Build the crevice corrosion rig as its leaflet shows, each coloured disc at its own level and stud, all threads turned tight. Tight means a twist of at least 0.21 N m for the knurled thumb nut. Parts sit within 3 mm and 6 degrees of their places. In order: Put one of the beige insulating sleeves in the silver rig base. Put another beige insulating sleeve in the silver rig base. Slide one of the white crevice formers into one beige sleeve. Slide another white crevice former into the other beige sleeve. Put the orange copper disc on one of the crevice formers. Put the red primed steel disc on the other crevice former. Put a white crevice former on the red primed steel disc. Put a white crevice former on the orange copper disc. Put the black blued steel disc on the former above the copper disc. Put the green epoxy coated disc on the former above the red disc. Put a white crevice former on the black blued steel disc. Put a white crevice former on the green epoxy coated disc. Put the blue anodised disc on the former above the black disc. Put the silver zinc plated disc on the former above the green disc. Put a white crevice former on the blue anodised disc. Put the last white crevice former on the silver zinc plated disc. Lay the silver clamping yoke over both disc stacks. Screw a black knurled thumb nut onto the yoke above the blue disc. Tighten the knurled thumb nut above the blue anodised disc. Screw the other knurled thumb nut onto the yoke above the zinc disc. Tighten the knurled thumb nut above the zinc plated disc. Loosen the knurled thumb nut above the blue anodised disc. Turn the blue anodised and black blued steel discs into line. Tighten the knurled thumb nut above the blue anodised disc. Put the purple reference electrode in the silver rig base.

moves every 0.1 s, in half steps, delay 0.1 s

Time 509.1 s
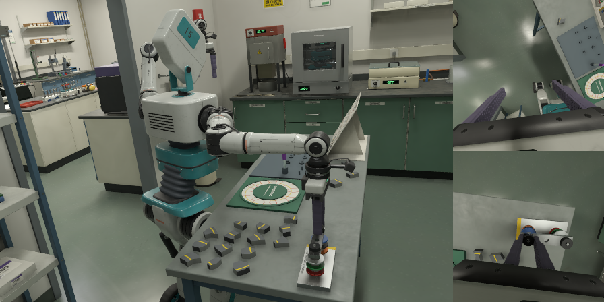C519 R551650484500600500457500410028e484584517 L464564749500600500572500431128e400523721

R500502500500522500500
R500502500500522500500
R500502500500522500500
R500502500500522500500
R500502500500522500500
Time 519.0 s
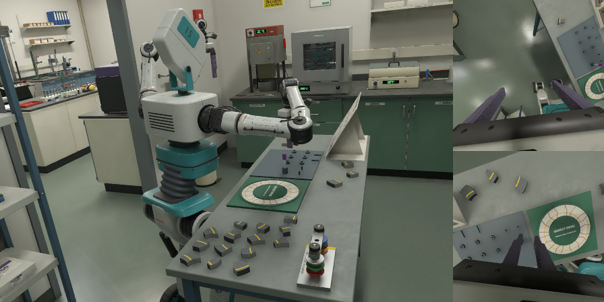C519 R557636638500600499434499425031e557595568 L464564749500600500572500431128e400523721

R469538574503476499500e519498559
R480536548502488501500e510502535
R489530526e503508516
R496520511e500506506
Re499502496
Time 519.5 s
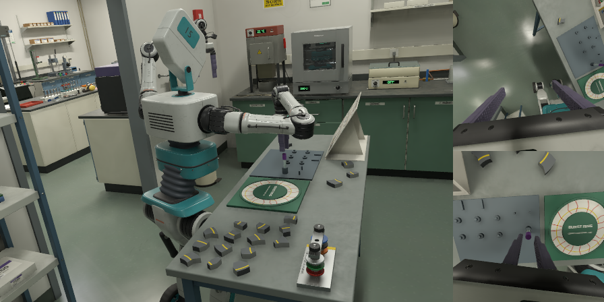C519 R552644650500600500443500418031e560596578 L465564749500600500572500431128e400523721

R500502500
hold
hold
hold
R498514499
R499530497
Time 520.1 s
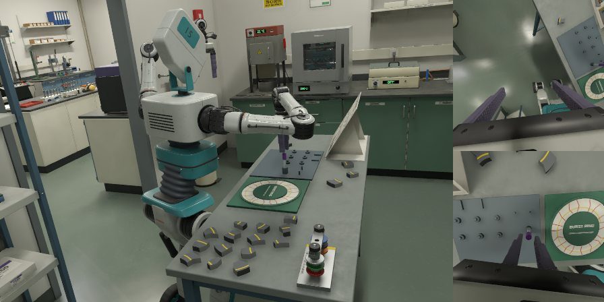C519 R552645650500600500443500418031e560596578 L465564749500600500572500431128e400523721

R501538498
R500538500500500500482
R500526500
R500510500
R500502500
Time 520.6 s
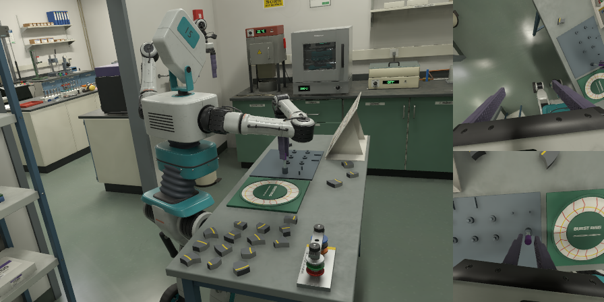C519 R552653650500600500443500418018e559599576 L465564749500600500572500431128e400523721

hold
hold
R500502500500500500495
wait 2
R500488500
R500470500
R500446500
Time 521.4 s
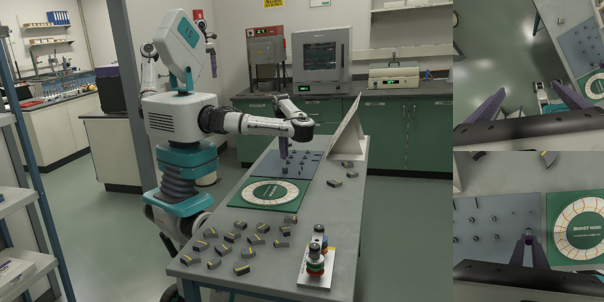C519 R552650650500600500443500418017e559598577 L465564749500600500572500431128e400523721

R501428496
R513428479
R526438454e493464464
R537448424e481458429
R547454400
